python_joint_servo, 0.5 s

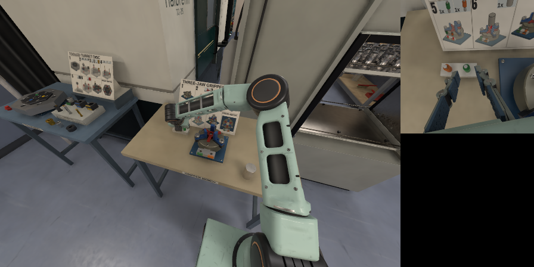R joints -9 59 60 96 81 -57 95, 536 436 89, 56 15 -81, 26 -97 0, 38. Torso joints 373. Base. Head 17 47. Camera -4 159 659, 66 20 -73, 30 -95 0
arm.servo_j([-0.165, 1.024, 1.039, 1.672, 1.419, -1.000, 1.655])
arm.gripper.move(0.038)
torso.move(0.373)
base.move(0.000, 0.000, 0.000)
head.move(0.302, 0.814)

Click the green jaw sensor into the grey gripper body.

arm.servo_j([-0.208, 1.118, 0.980, 1.559, 1.378, -0.963, 1.626])
